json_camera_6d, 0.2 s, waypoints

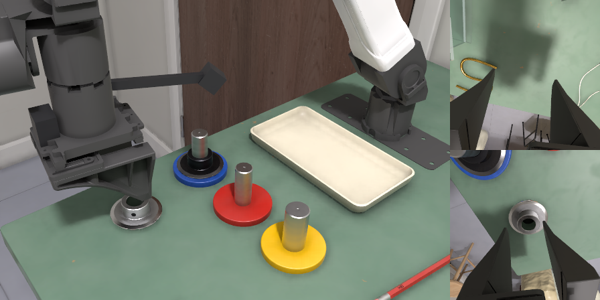R -99 33 568, -2 80 60, 49 53 -69, 45. L 333 279 127, -3 75 66, 64 52 -56, 75. Camera 412, 1 -80 -60
{"right": {"position": [-0.099, 0.033, 0.568], "rotation": [0.870, -0.282, 0.404, 0.493, 0.525, -0.694], "gripper": 0.045}, "left": {"position": [0.333, 0.279, 0.127], "rotation": [0.767, -0.411, 0.493, 0.641, 0.524, -0.561], "gripper": 0.075}}

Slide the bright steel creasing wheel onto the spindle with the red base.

{"right": {"position": [-0.100, 0.038, 0.572], "rotation": [0.870, -0.277, 0.408, 0.492, 0.526, -0.694], "gripper": 0.045}, "left": {"position": [0.333, 0.279, 0.127], "rotation": [0.767, -0.411, 0.493, 0.641, 0.524, -0.561], "gripper": 0.075}}
